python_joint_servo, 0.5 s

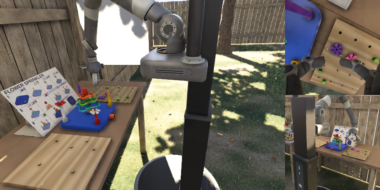R joints -4 52 -21 101 21 39 14, 596 -112 112, -1 1 -100, 50 -87 -1, 32, tips 0 -29 158, 30 123 159, 0 26 160, -30 125 157. Torso joints 919. Base. Camera -104 833 559, 32 -84 -43, -94 -33 -5
arm.servo_j([-0.078, 0.904, -0.369, 1.758, 0.372, 0.689, 0.239])
arm.gripper.move(0.032)
arm.move_thumb(0.000, -0.029, 0.158)
arm.move_index(0.030, 0.123, 0.159)
arm.move_middle(0.000, 0.026, 0.160)
arm.move_ring(-0.030, 0.125, 0.157)
torso.move(0.919)
base.move(0.000, 0.000, 0.000)

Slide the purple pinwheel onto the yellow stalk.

arm.servo_j([0.008, 1.044, -0.309, 1.693, 0.437, 0.579, 0.204])
arm.move_thumb(0.000, -0.030, 0.158)
arm.move_index(0.030, 0.125, 0.157)
arm.move_ring(-0.030, 0.124, 0.157)
